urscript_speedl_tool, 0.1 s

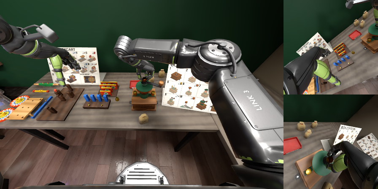R 17 336 444, 0 100 1, 87 0 49, 22, tips 15 26 125, 24 63 125, 6 63 125, -10 40 65, -21 39 59. L -295 230 330, 0 100 0, 0 0 -100, 96, tips 15 12 123, 21 -106 124, 4 -106 125, -13 -107 122, -28 -104 102. Base. Head 0 47. Camera 558, 0 73 69, 100 0 0

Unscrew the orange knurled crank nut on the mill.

speedl(in_tool([-0.005, 0.002, 0.003, -0.03, -0.02, 1.47]), a=5) # right
rq_move(206) # right
set_thumb([0.000, 0.036, -0.010]) # right
set_index([-0.010, 0.007, -0.004]) # right
set_middle([0.000, 0.000, 0.000]) # right
set_ring([0.000, 0.000, 0.000]) # right
set_little([0.000, 0.000, 0.000]) # right
speedl(in_tool([0.000, 0.000, 0.000, 0.00, 0.00, 0.00]), a=5) # left
rq_move(0) # left
set_thumb([0.000, 0.000, 0.000]) # left
set_index([0.000, 0.000, 0.000]) # left
set_middle([0.000, 0.000, 0.000]) # left
set_ring([0.000, 0.000, 0.000]) # left
set_little([0.000, 0.000, 0.000]) # left
set_base([0.000, 0.000, 0.00])
set_head([0.00, 0.00])
